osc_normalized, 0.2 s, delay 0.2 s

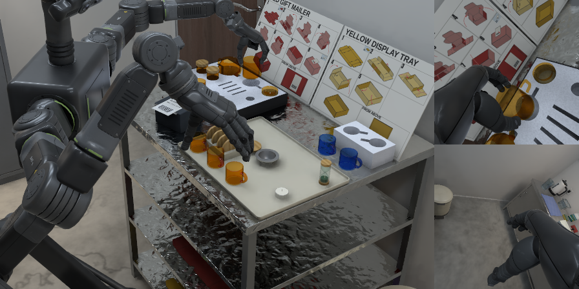R 428 -355 415, 0 0 -100, 100 0 0, 96, tips 15 -12 123, 21 106 124, 4 106 125, -13 107 122, -28 104 102. L 426 680 131, 0 -1 -100, -98 -22 0, 57, tips 15 -9 125, 24 -81 125, 6 -81 125, -10 -43 56, -22 -42 50. Base. Camera 550 -1325 1036, -10 84 -53, 99 12 0

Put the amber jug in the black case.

[0.002, -0.001, -0.001, 0.000, 0.000, 0.000, -1.00, 0.000, 0.000, 0.000, 0.000, 0.000, 0.000, 0.000, 0.000, 0.000, 0.000, 0.000, 0.000, 0.000, 0.000, 0.000, 0.000, 0.000, 0.000, 0.007, 0.003, -0.002, 0.12, 0.000, 0.000, 0.000, 0.000, 0.000, 0.000, 0.000, 0.000, 0.000, 0.000, 0.000, 0.000, 0.000, 0.000, 0.000, 0.000, 0.000, 0.000]
